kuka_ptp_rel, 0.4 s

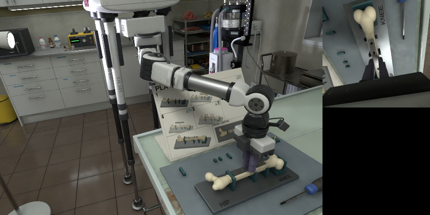R joints 25 96 -102 58 -79 83 -55, 904 31 82, 0 -1 -100, 100 -7 0, 14. Torso joints 670. Base. Camera 1256 -398 552, -82 35 -45, 43 90 -7

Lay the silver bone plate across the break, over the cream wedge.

GRIP(28.9)
